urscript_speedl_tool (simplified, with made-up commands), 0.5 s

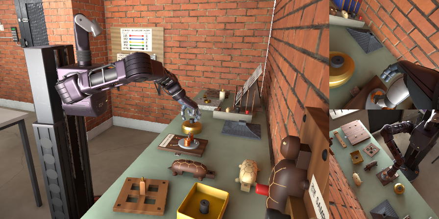R 121 391 981, 0 100 0, 99 0 -17, 40, tips 12 13 104, 20 66 105, 5 65 105, -8 33 55, -18 33 50. Base. Camera 506, 0 33 94, 100 -1 0

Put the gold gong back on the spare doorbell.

speedl(in_tool([0.202, 0.013, 0.010, -0.01, 0.00, -0.45]), a=5)
rq_move(129)
set_thumb([0.000, 0.000, 0.000])
set_index([0.000, 0.000, 0.000])
set_middle([0.000, 0.000, 0.000])
set_ring([0.000, 0.000, 0.000])
set_little([0.000, 0.000, 0.000])
set_base([0.000, 0.000, 0.000])
